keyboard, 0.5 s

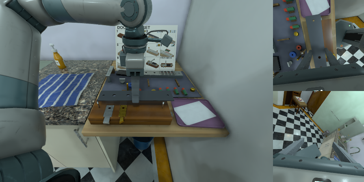R -73 -94 -270, -86 51 -4, -34 -52 78, 128. L -3 260 307, 0 100 1, 0 1 -100, 57. Base. Head 22 39. Camera 348, 0 63 78, 100 0 0

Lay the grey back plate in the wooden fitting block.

L> a10 f1 s13 x12
